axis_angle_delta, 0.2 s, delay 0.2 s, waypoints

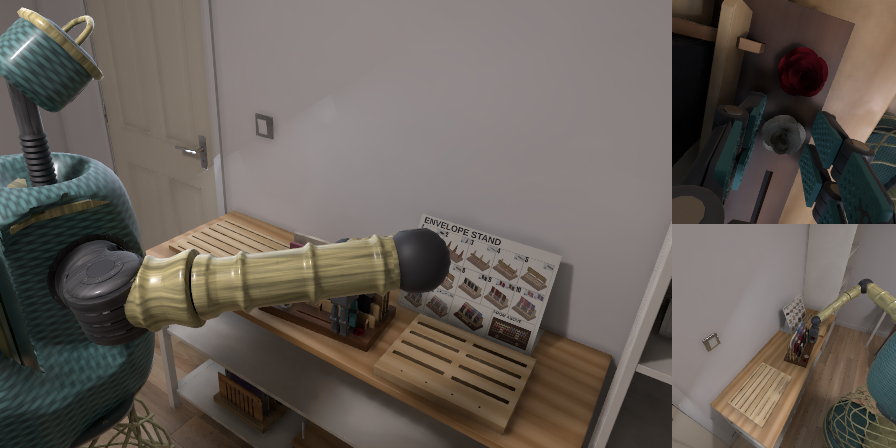R 679 -159 830, 0 0 -100, -95 -31 0, 40. Base. Camera -136 -992 1744, 61 65 -45, 74 -67 3

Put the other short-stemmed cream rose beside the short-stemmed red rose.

position: 0.0 0.1 1.9; rotation: -0.21 0.35 0.91 0.5; gripper: 4.0
base: 0.0 0.0 0.0
